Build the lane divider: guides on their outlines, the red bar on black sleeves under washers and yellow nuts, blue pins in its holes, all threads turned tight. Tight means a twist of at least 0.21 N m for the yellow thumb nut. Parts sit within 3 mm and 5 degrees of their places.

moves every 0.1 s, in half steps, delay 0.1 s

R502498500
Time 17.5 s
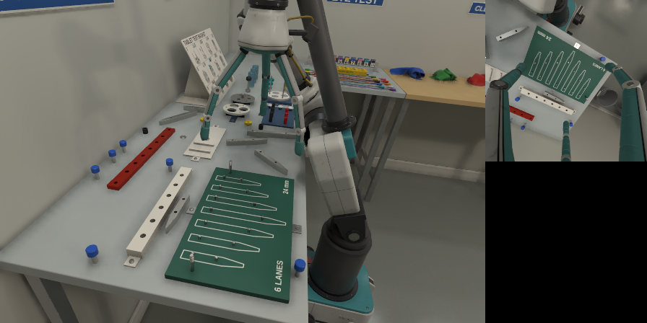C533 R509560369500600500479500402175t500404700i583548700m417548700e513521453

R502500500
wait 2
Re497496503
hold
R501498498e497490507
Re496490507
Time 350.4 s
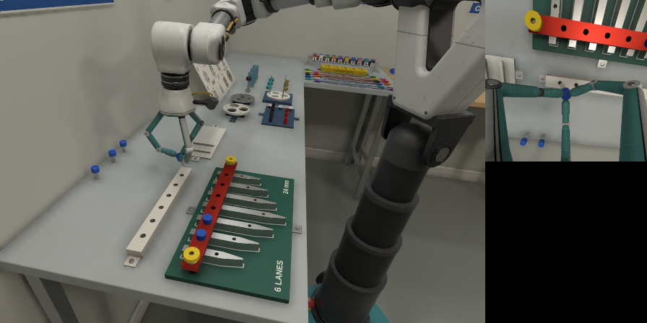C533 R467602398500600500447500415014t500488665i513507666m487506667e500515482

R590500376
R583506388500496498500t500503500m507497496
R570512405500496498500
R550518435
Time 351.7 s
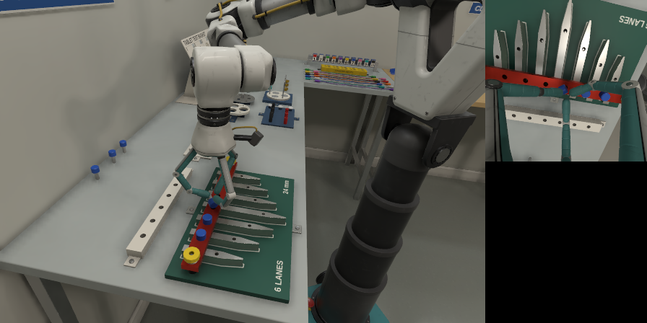C533 R489606368501600500451500413016t500485667i512507667m488507667e492526459

R504446499
R504446499
R504456499
R501474498
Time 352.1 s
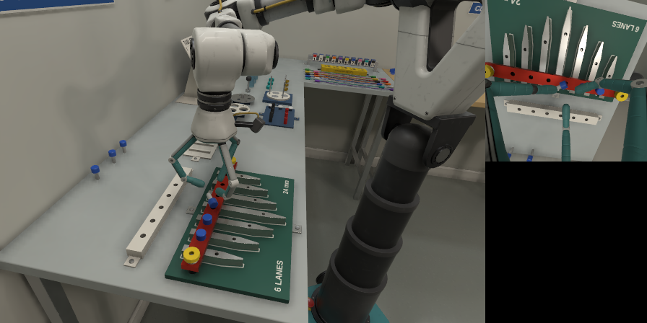C533 R489598368500600500451500413036t500475667i521512667m479512667e491523459

hold
R501494498500500502500
hold
hold
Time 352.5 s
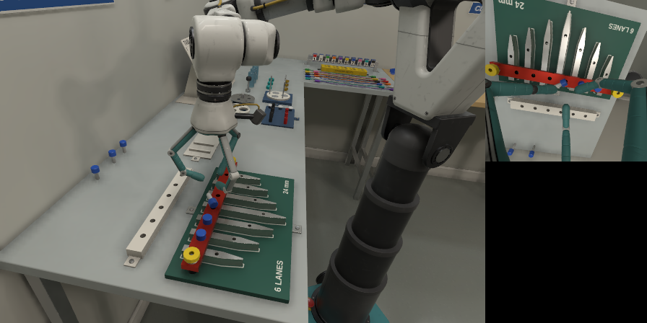C533 R489595368500600500451500413036t500475667i521512667m479512667e490521459

R504498499
hold
hold
R503498497504486501500
R505498495509466502500
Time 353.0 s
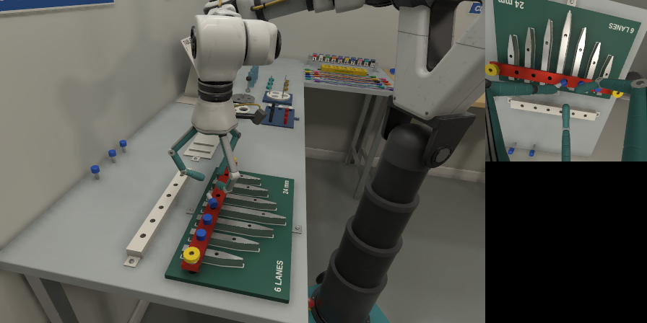C533 R489595368500600500451500413036t500475667i521512667m479512667e490521459

R508498492517436502500
R512498489525412500500
R514500489532394497500e472470424
R513498487536386494500e472466416
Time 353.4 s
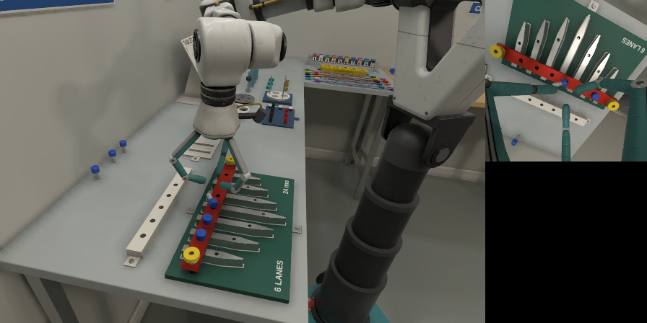C533 R490595368497600508481507402036t500475667i521512667m479512667e488520453

R515498486538382487500e474458407
R515500486541382482500e475444403
R514500489544384475500e478424396
R512502489545386471500e485422393
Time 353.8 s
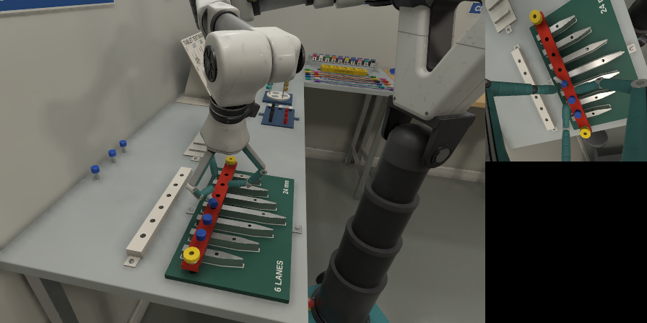C533 R492595367491596527550527418036t500475667i521512667m479512667e483512436

R512504489545388465500e494430395
R512506489546392458500e502444397
R510508491549396454500e510464401
R510510491550400451500e517466397
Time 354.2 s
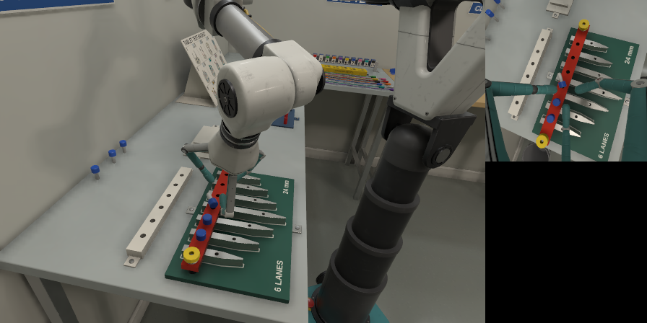C533 R493596366485588544594527477036t500475667i521512667m479512667e481500417

R508510492546412452500e520478409
R506510492539428458500e520490426
R505514497526452469500
R505516497514474482500
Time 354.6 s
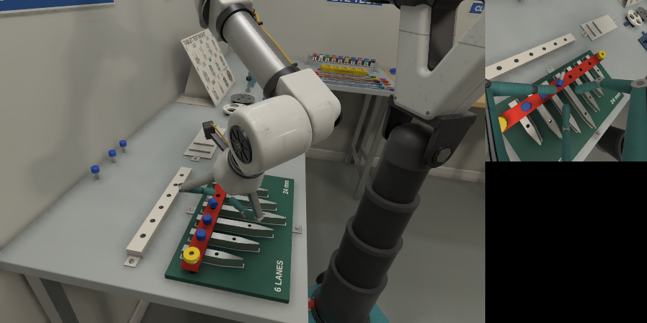C533 R494597366480578559594498535036t500475667i521512667m479512667e485496400

R504512499
R504506499501496498500
hold
hold
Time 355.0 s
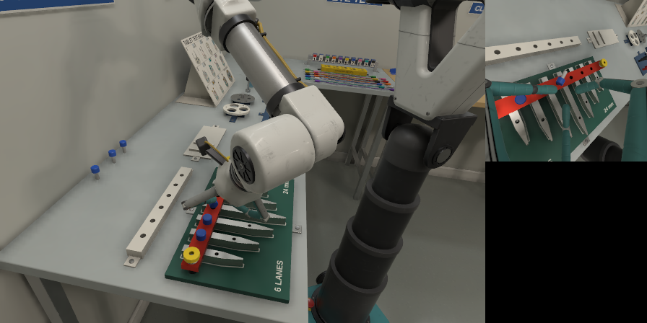C533 R494599366479576562589488545036t500475667i521512667m479512667e486498397

hold
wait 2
Rt500505505i494496504m506496504
hold
Rt500505505i494496504m506497504
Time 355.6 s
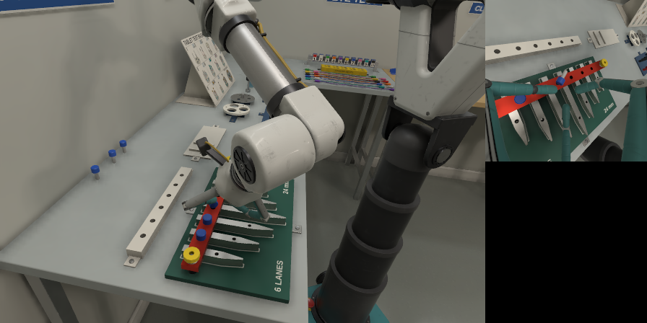C533 R494599366479576562588488545034t500476669i520512668m480511668e486498397

Rt500505505i493496504m507497504
Rt500505505i493496504m507497504
Rt500505504i493496503m507496503
Rt500505504i493496503m507496503
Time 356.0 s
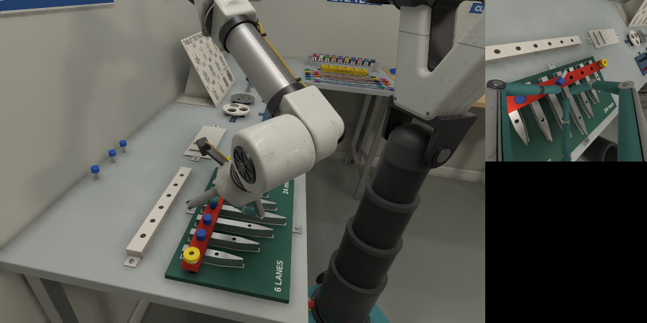C533 R494599366479576562588488545015t500484677i511506675m489507675e486498397

Rt500506504i493496503m507496503
Rt500503504i493496503m507496503
Rt500499505i493496503m507496503
Rt500495505i492497502m507496502
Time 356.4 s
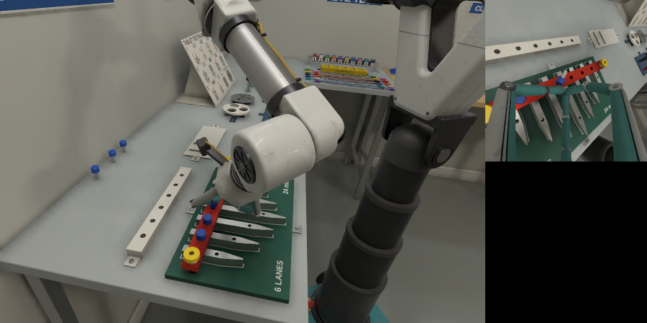C533 R494599366479576562588488545001t500490682i505501680m495502680e486498397

Rt500494505i492497502m508497502
Rt500493505i492498502m508497502
Rt500493505i491498502m508498502
Rt500493505i492499502m508498502
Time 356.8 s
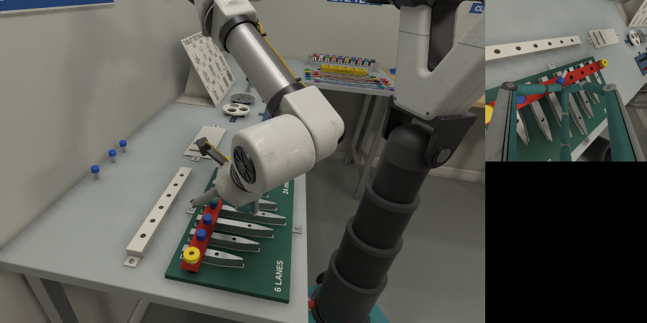C533 R494599366479576562588488545004t500483689i504499687m495500687e486498397

Rt500493505i495500503m507499503
Rt500493504i497501503m505500503
Rt500492504i498502503m502501503
Rt500492504i499503504m500502504
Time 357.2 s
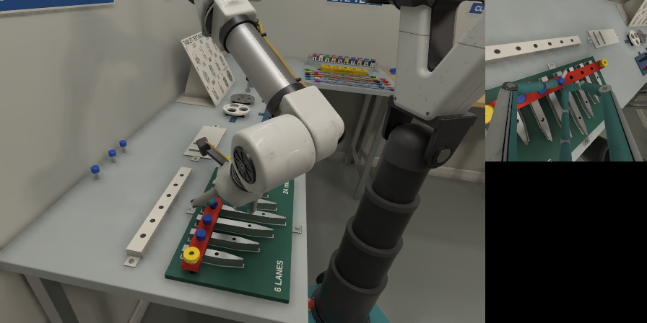C533 R494599366479576562588488545011t500473695i505500693m496500693e486498397

Rt500494503i501503504m499502504
Ri502503504m498502504
hold
R499506502502502501500i501501501m499501501
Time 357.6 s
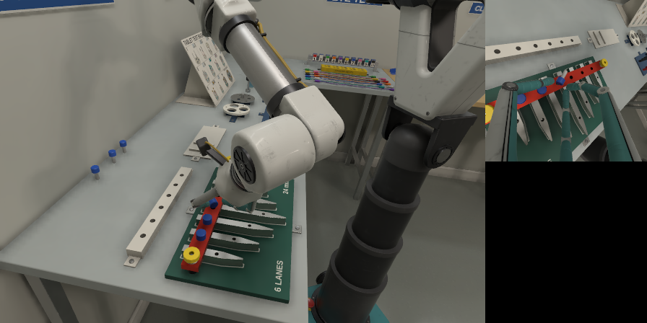C533 R494599366479576562588488545021t500465700i507504699m493504699e486498397

R496512507502506501500
R493522514502508501500
R492526518502506501500
R494522518502504501500
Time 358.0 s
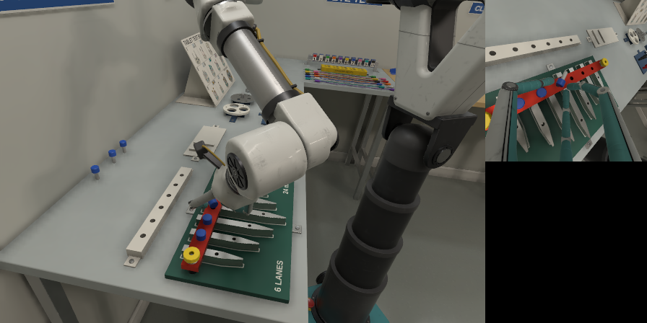C533 R493602368481575563590488542022t500465700i507504700m493504700e486499397

R497514513
R501506506
R502502501
hold
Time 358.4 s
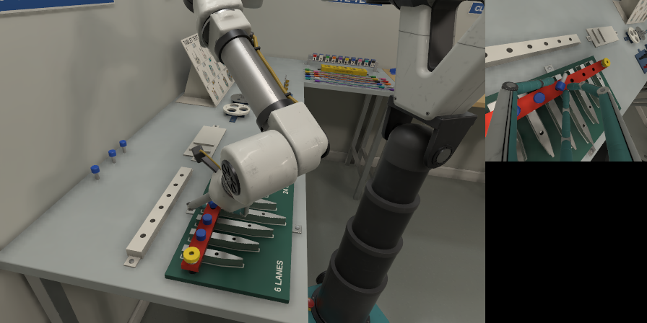C533 R492605370481574564590488541022t500465700i507504700m493504700e486501398

hold
Rt500513500i498499500m502499500
hold
hold
Rt500506499
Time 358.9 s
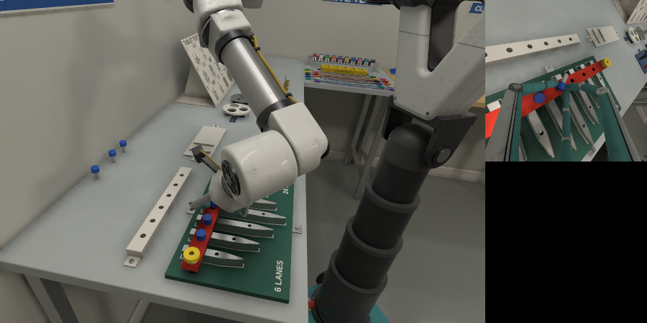C533 R492605370481574564590488541014t500475700i506504700m493505700e486501398

Rt500508499i499498499m502497498
Rt500510499i498497499m503495498
Rt500510498i498496498m504493497
Rt500511497i497495498m505491497
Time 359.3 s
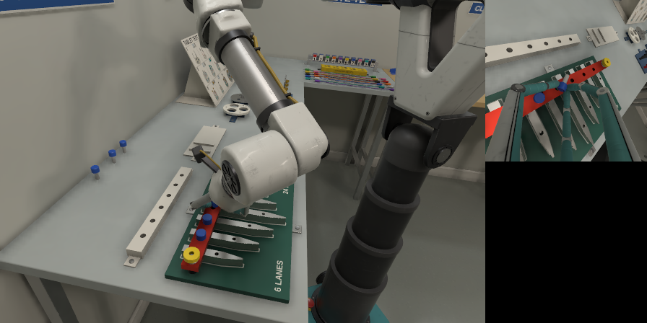C533 R492605370481574564590488541013t500477700i506505700m494505700e486501398

Rt500511496i497493498m505489496
hold
hold
R502494500
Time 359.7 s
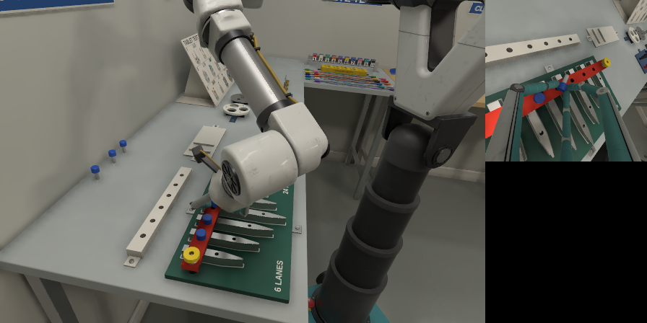C533 R492605370481574564590488541012t500477700i506504699m494504699e486501398

R502488500
R498478500
R494472501498500500500
R485464506488502503500
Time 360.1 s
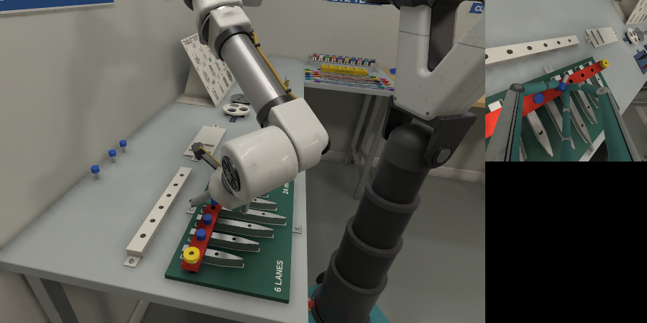C533 R492603370481574564590488541012t500477700i506504699m494504699e485500399

R474460510478504503500
R459462518464510504500
R448466524452512505500
R439472529440516506500
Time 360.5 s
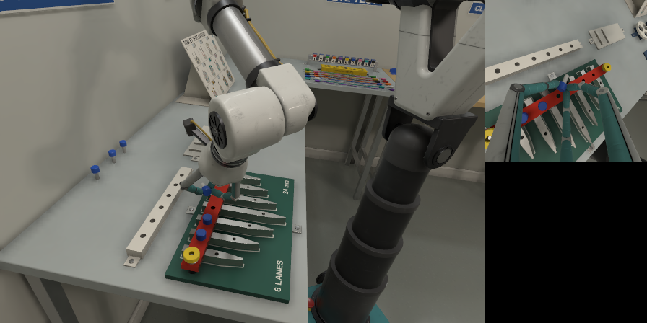C533 R486597372482583553592496539012t500477700i506504699m494504699e482494409

R432480532433518505500
R428486533429520502500e518494709
R426492534428520500500
R426494534430522498500
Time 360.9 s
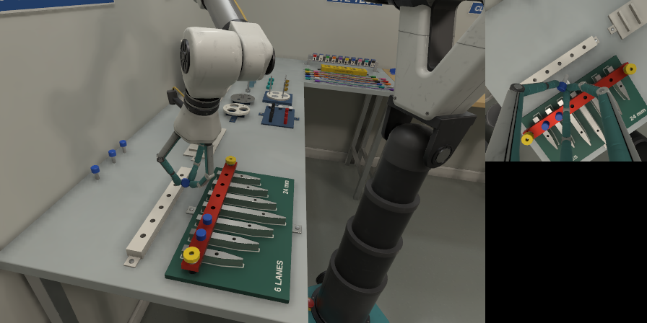C533 R474595375484597517596511527012t500477700i506504699m494504699e481490443

R426498534429522496500
R423498532429520494500
R424502534428520492500
R424506534430520490500
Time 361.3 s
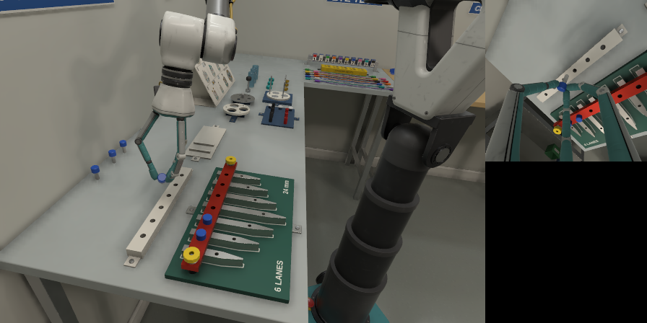C533 R461595378487596477599515508012t500477700i506504699m494504699e492495475

R426514534431520487500
R431528529433518485500
R438540525437516486500
R453548519451512491500e519560510
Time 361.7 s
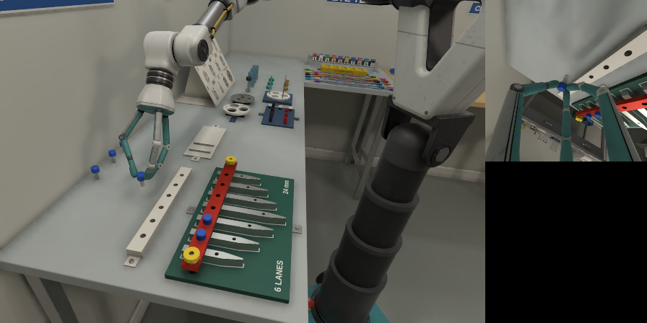C533 R448598381492580441600505493012t500477700i506504699m494504699e503500491

R470550511468508495500e510560498
R488544503
R498530499
R503516497
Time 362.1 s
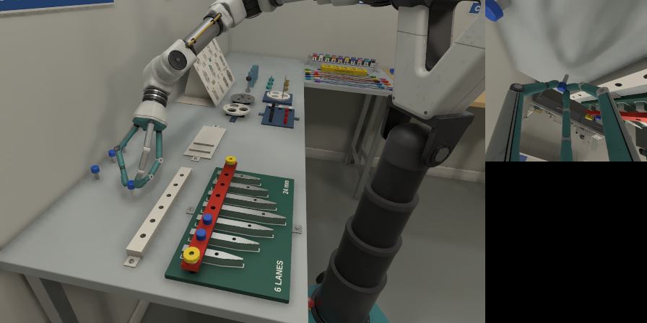C533 R442606383491568427599499488012t500477700i506504699m494504699e506509491

R503506497
hold
hold
hold
hold
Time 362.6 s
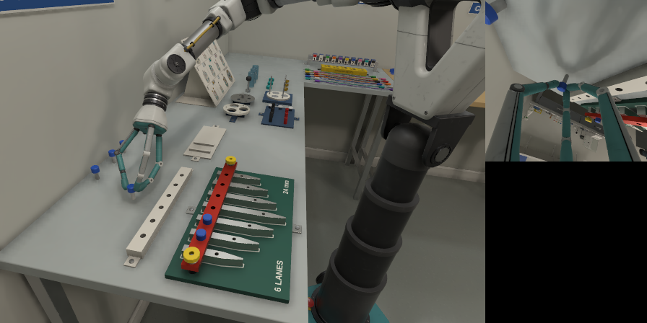C533 R442608383491568427599500487012t500477700i506504699m494504699e505511491

hold
R504498499502500500500
R505498497506500501500
R505498497510500500500
R505500495514500499500
R505500495513500501500
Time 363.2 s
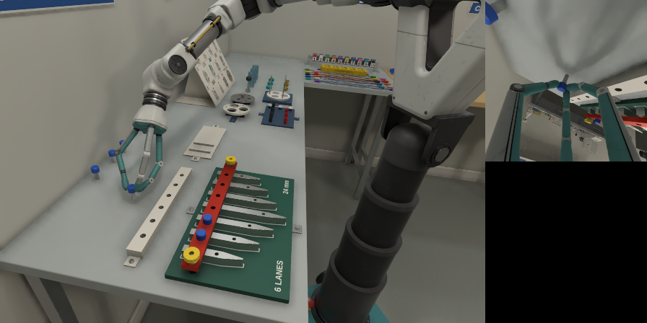C533 R442609383491570429599500488012t500477700i506504699m494504699e505510490

R505504497
R504506499
R504508499
R503508497
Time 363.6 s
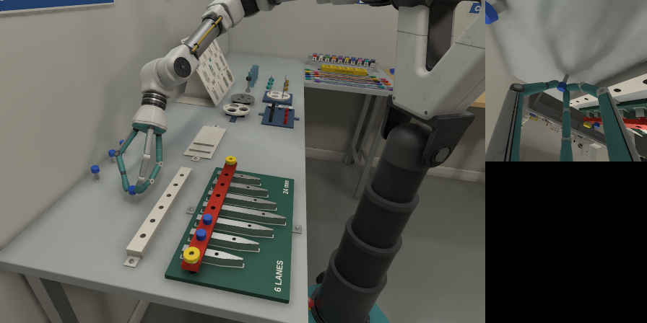C533 R443610383491574433599501488012t500477700i506504699m494504699e503508489

hold
hold
hold
Rt500487500i503502500m497502500
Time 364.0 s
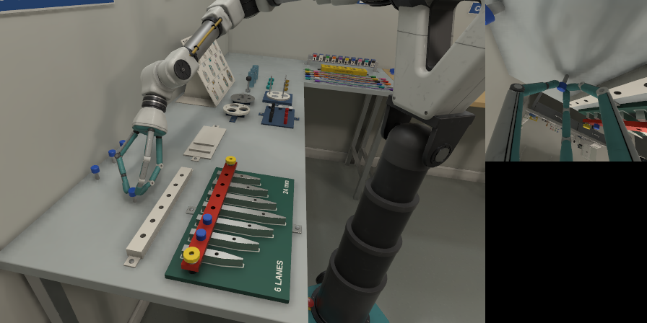C533 R443611383491574433599501488012t500477700i506504699m494504699e503509489

Rt500488500i505503500m495503500
Rt500488499i507504500m494505500
Rt500492499i502501500m498502500
Rt500498500m501499500
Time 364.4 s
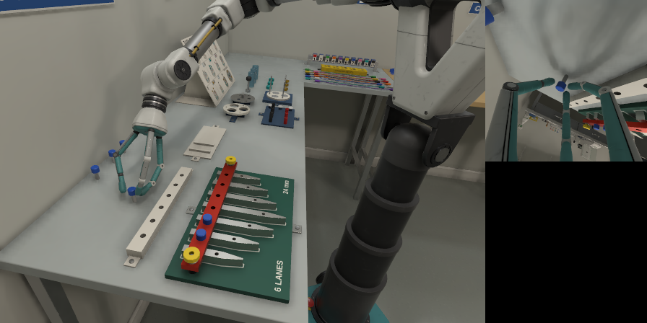C533 R443611383491574433599501488027t500465699i510506699m489507699e503509489

Ri498499500
Rt500503501
hold
hold
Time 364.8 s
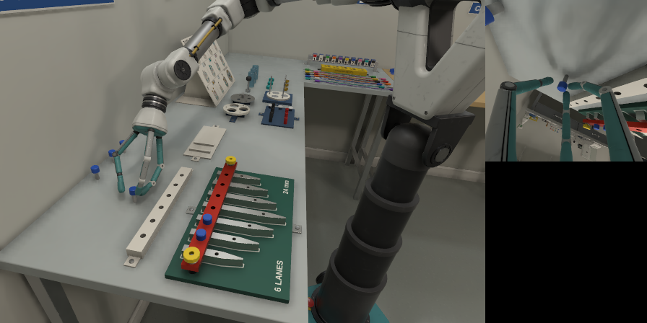C533 R443611383491574433599501488027t500463699i510506699m490506699e503509489

hold
R503482505
R505468511e510482516
R506454515
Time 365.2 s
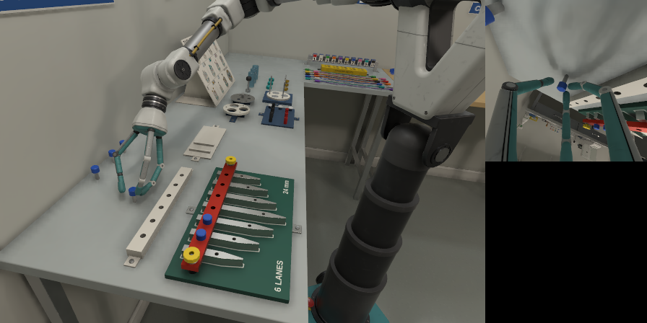C533 R443611383491574433599501488026t500464700i509506699m490506699e503509489

R509454514
R506466509
R505482503
hold
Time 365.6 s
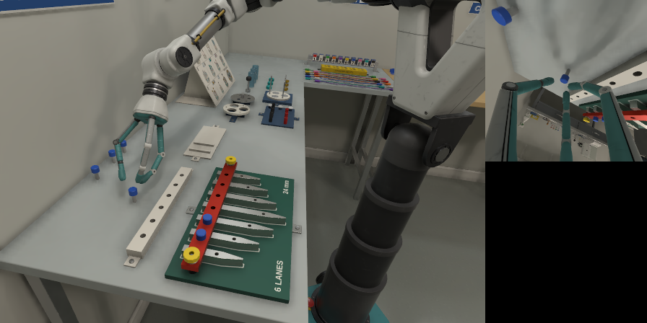C533 R443604386491574433599501487026t500464700i509506699m490506699e506505492

hold
R506482492502500500500t500496492i519511497m482510497
R516470482506500499500t500502477i520511478m480511478
R534460453516500498500t500507470i513507469m487507469
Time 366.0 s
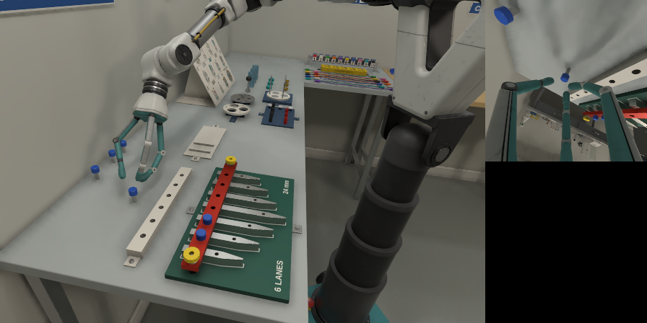C533 R443602386491574433599501488032t500463698i513508699m487508699e506505493

R556464423526498498500t500510478i502501475m497501475
R570472395536498498500t500501499i502502501m498501501e447476439
R577482383540498497500t500507495i492496498m508496498
R580488378544498496500t500502498i498499497m502499497
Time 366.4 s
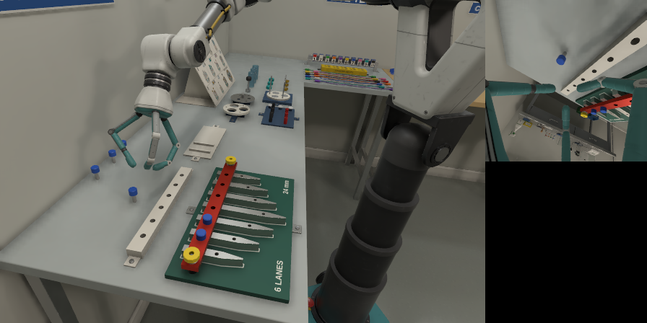C533 R451597376493583444599501489045t500471670i525515671m474515671e501501488

R581492380544498496500t500501496i500500493m500500493
R583494380544496496500t500499500i501500497m499500497e426480341
R581496380544496496500t500499500i501500499m499500499e435478320
R581500382544496496500e449478311
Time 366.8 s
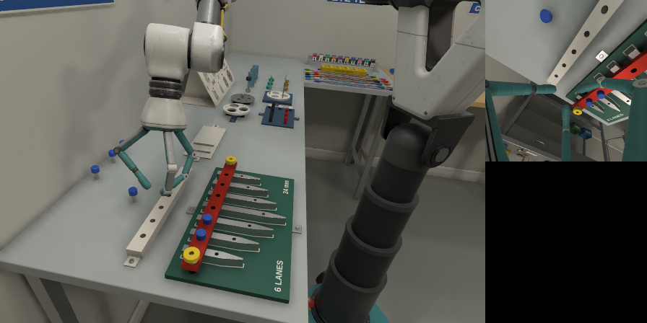C533 R465597356496595468600501491040t500474668i523514667m477513667e487498464

R578506385542496496500e467482308
R568522404536498496500
R553532426528498496500
R533538457
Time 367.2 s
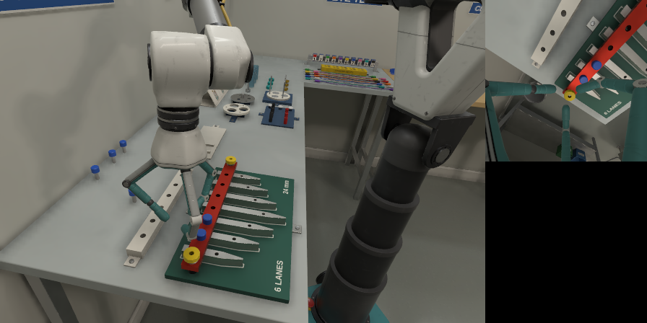C533 R478599338499600493600501493040t500473667i523513667m477513667e480495430

R518532479508498498500
R507520494
hold
R502502500
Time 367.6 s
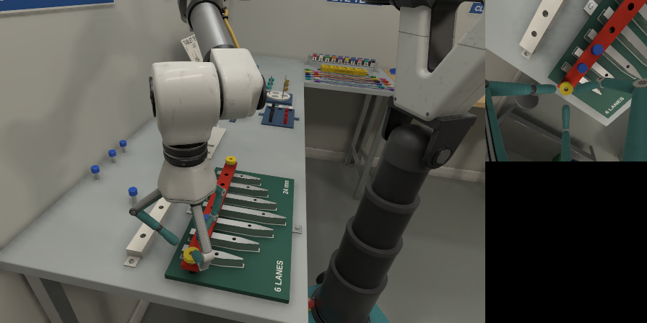C533 R483605333500600500600500494040t500473667i523513667m477513667e481499419

hold
hold
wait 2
R503506497
R503516497
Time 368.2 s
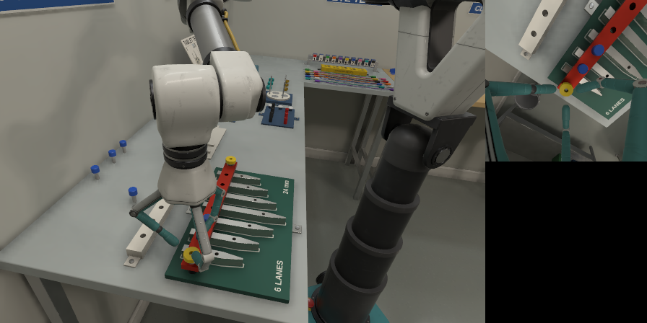C533 R483605333500600500600500494040t500473667i523513667m477513667e481499419

R503528497
R504534499
R504532499
R502522500
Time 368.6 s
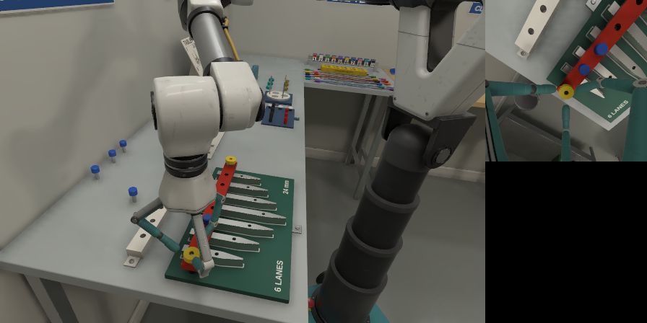C533 R483610333501600500600499494040t500473667i523513667m477513667e481502418

hold
R502504500
hold
hold
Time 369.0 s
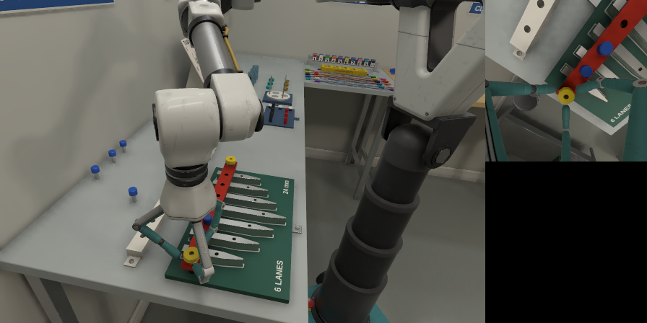C533 R483613333500600500600500494040t500473667i523513667m477513667e482504417

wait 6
Rt500506500i495497500m505498500
R502498500500502502500t500511500i491495500m509495500
Rt500502499i497498499m503499499
Rt500508495i490494495m510494495
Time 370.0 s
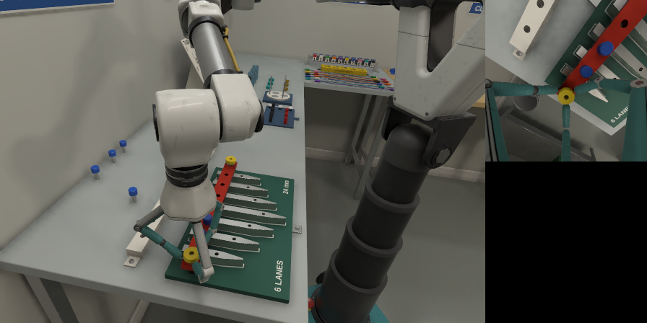C533 R483613333500600500600500494029t500479668i518511667m481511667e482504417

Rt500514491i484491490m516491490
Rt500516491i482490489m518489489
R501496498500502500500t500514492m517490490
R502496500500506500500
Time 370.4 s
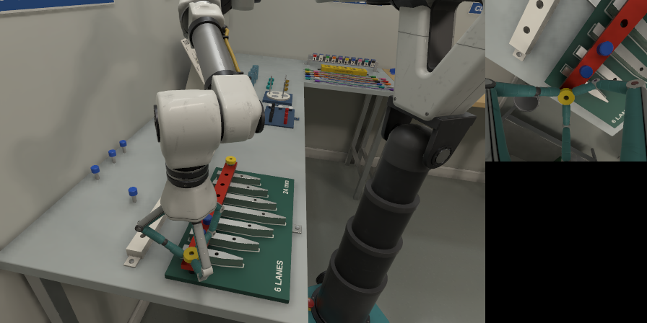C533 R483613333500600500600500493023t500482665i516509666m484509665e482504417

R502494500500512500500
R502494500500518500500t500513493i482490490
R502494500500528500500t500515492i480489488m519488488
R502494500498536500500m519487488e499500506
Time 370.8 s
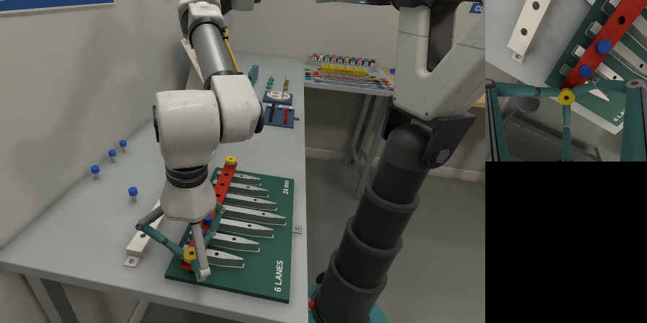C533 R483613333500600500599500487023t500483665i516508666m485510665e482505417

R502494500498544500500i479490488
R502494500500546502500m517486488
R504494499500548500500i476493487m516484488
R504494499500546500500
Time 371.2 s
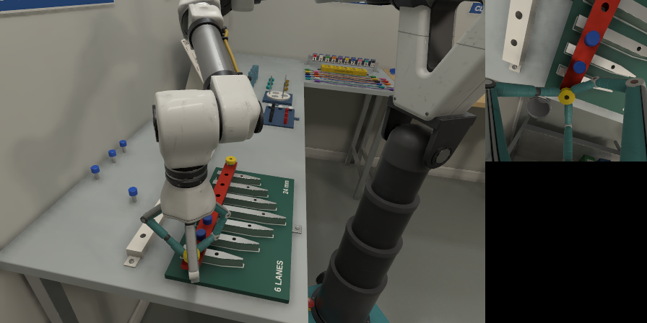C533 R482613333500600500594500465023t500482665i518505666m488513666e482505418

R501494498498536500500i477496488m515482488
R501494498500526500500i476498488m514480488
R501494498500520500500
R501494498500518500500i476500488m513477487
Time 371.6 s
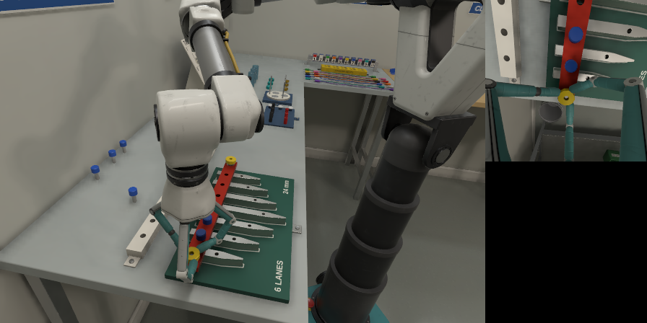C533 R483613333500600500583500445022t500483665i517503666m489515666e482507419

R501494498500516500500
R501494496500516500500i475502488m512475487
R502498500500498500500
Ri475504488m511474486
